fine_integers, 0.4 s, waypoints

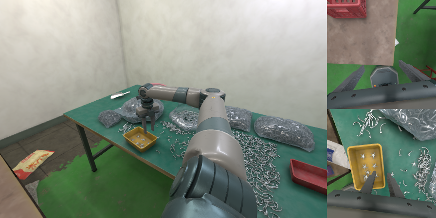R 448 -710 76, 0 0 -100, -55 -84 0, 41. L 616 -32 281, 0 0 -100, 0 -100 0, 128. Camera 90 -87 609, 34 -81 -47, -92 -39 0
44756,-71013,7558,-30073,8993,47,4096,61614,-3210,28069,-31400,-22,32,12800

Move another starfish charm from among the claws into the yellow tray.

40110,-83337,4777,-26751,16446,-35,4096,61629,-3183,28055,-31408,-24,18,12800
